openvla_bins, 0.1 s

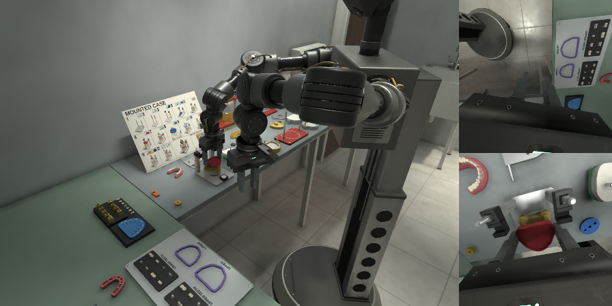R -76 30 1299, -1 86 51, 71 -35 61, 71. L 52 95 847, 0 87 50, -89 23 -39, 28. Base. Camera 755, 0 -87 -50

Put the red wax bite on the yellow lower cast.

127 128 130 127 128 128 157 128 128 128 128 128 128 66 128 128 128
